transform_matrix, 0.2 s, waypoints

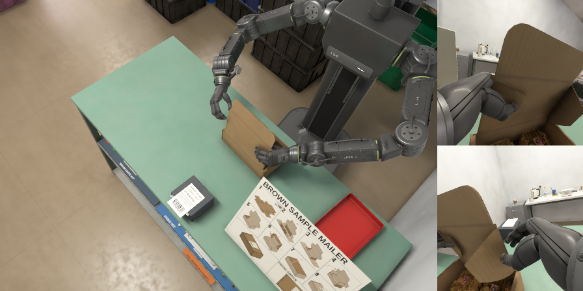R 572 -244 970, 24 81 -54, 97 -19 15, 21, tips 12 24 103, 18 57 105, 3 58 104, -11 57 102, -24 58 92. L 608 -67 967, -9 -86 -50, -97 20 -17, 4, tips 13 -32 103, 16 -49 105, 3 -49 104, -10 -48 102, -24 -47 92. Base. Camera 1203 162 2084, -40 -27 -88, -63 78 4
right matrix: -0.014 0.971 0.241 0.572 0.559 -0.192 0.806 -0.244 0.829 0.146 -0.540 0.970; gripper: 0.021; thumb: 0.012 0.024 0.103; index: 0.018 0.057 0.105; middle: 0.003 0.058 0.104; ring: -0.011 0.057 0.102; little: -0.024 0.058 0.092
left matrix: -0.246 -0.965 -0.088 0.608 -0.463 0.197 -0.864 -0.067 0.852 -0.172 -0.495 0.967; gripper: 0.004; thumb: 0.013 -0.032 0.103; index: 0.016 -0.049 0.105; middle: 0.003 -0.049 0.104; ring: -0.010 -0.048 0.102; little: -0.024 -0.047 0.092
base: 0.000 0.000 0.000

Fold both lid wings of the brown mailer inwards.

right matrix: -0.151 0.897 0.415 0.573 0.691 -0.205 0.693 -0.275 0.707 0.391 -0.589 1.035; gripper: 0.044; thumb: 0.013 0.011 0.104; index: 0.018 0.068 0.105; middle: 0.003 0.067 0.105; ring: -0.011 0.068 0.102; little: -0.023 0.070 0.091
left matrix: -0.237 -0.967 -0.088 0.609 -0.468 0.193 -0.863 -0.067 0.851 -0.164 -0.498 0.960; gripper: 0.000; thumb: 0.020 -0.069 0.078; index: 0.017 -0.026 0.093; middle: 0.004 -0.037 0.098; ring: -0.010 -0.043 0.100; little: -0.024 -0.045 0.092
base: 0.000 0.000 -0.001
